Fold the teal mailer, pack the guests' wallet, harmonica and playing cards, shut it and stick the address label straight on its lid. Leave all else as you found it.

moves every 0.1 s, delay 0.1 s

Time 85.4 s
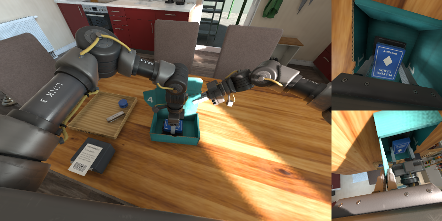C549 R531610361418557503494497400006e623564305 L507642344500600499511501599065e453545338

hold
hold
L500501500500500500510
hold
hold
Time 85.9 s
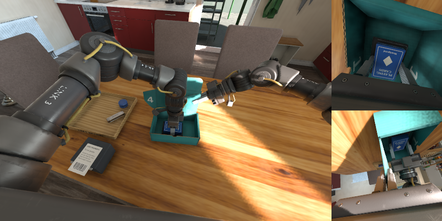C549 R531610361418557503494497400006e623564305 L507644345500600500511500599072e454546338

hold
L499496500
L500478500
L498459500
L489451501500498500500e484462496
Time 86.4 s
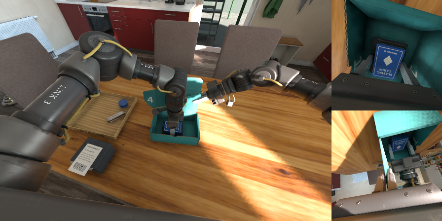C549 R531610361418557503494497400006e623564305 L507639344500600500511499599075e452541338

L474456501499496501500
L454471502499493500500
L437485503499490500500
L427494504500489500500
L426495504500488500477e430494493
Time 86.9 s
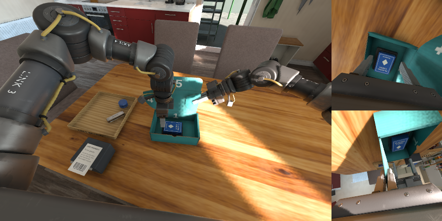C549 R531610361418557503494497400006e622564305 L492624345500600500503500600075e435531337

L426497507500488500500e432495488
L429500511499486501500
L431505520499480501500
L434509527500473501500
L436513534500468500500
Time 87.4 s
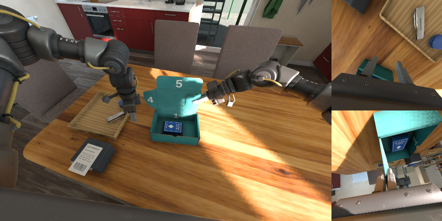C549 R531611361418557503494497400006e623564305 L453623351500600500474500597052e398532330

L440516535500469500500e467514488
L446520530500477500500e476514491
L455522522500487501500
L473520512
L489514504501499501500
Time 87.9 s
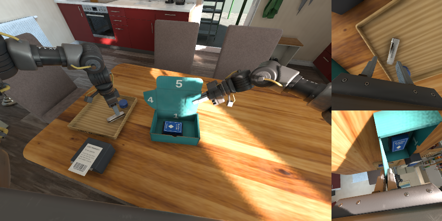C549 R531611361418557503494497400006e623564305 L427632365500600499440501580052e387539326

L500507501
L501502500
L501500500500500500500
hold
L500500500
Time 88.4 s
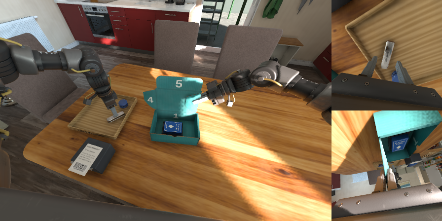C549 R531611361418557503494497400006e623564305 L426635365500600500439500579052e386540326

L500508500
L500522500500499500500
L499531499500498500500
L499531500
L500521500
L500511500
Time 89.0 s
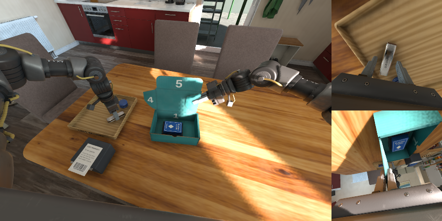C549 R531611361418557503494497400006e623564305 L426645365500600500438500578052e387547328

hold
hold
L500499500500500500460
L500499500500500500460
L501500500500500500460
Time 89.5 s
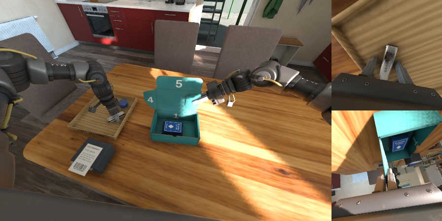C549 R531611361418557503494497400006e623564305 L426647365500600500438500578043e387549328

L500500500500500500464
hold
L500500500
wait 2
L500481500e500484498
L501461500500501500500
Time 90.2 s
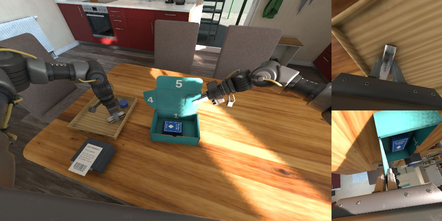C549 R531611361418557503494497400006e623564305 L426647365500600500438500578027e387549328

L507450497500504500500
L514455490499509500500
L526467482499519500500
L536478476500528500500
L543485472500533500500
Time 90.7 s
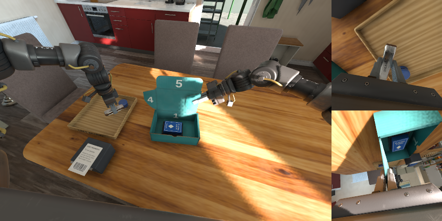C549 R531611361418557503494497400006e623564305 L431628362500600500448500585027e387536326

L545488473500532500500e526485509
L549490476499528500500e533486512
L553493479499524500500e540489514
L559496484499516500500e548495516
L563500488500509499500e554498515
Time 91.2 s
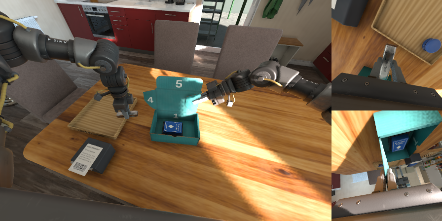C549 R531611361418557503494497400006e623564305 L456623349499600500499500600027e406529332

L565502493500504499500
L566503495500504499500
L566503496500504500500
L565504495500504500500
L563507495500503500500e561507500
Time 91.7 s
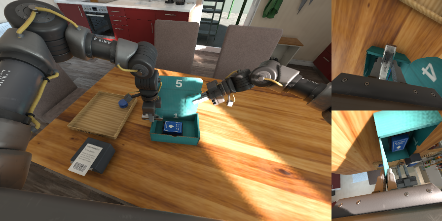C549 R531610361418557503494497400006e623564305 L488623345499600500508500600027e436531337

L557512497500503499500e556509497
L538525499
L517535501
L502534502
L499525502
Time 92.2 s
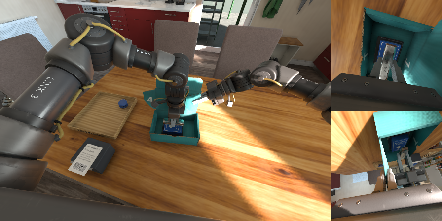C549 R531611361418557503494497400006e622564305 L508634344500600499511501599027e453540337

L499512501
L499505500
hold
hold
L499500501500500500512
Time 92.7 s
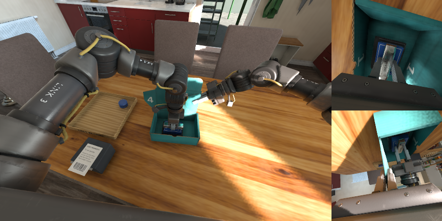C549 R531611361418557503494497400006e623564305 L507639345500600500511500599027e453542338

hold
hold
L500500500
L500488500
L499467500
L486455502499500495500
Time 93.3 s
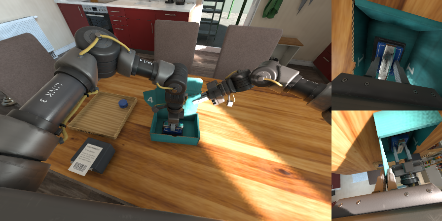C549 R531611361418557503494497400006e623564305 L507636345500600500511500599039e452539337

L464461505498500486500e425478502
L442474509496500478500e387494499
L430483510496500474500
L428486510495499473500
L429487510495499473500
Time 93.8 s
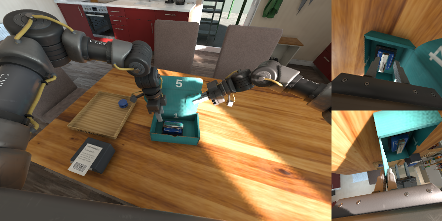C549 R531610361418557503494497400006e623564305 L486621348529596496511501599039e403537333

L436486517495499472509
L446486529496499471500e429526458
L466486543496499474500
L489488553497500479500
L506489559497500483500
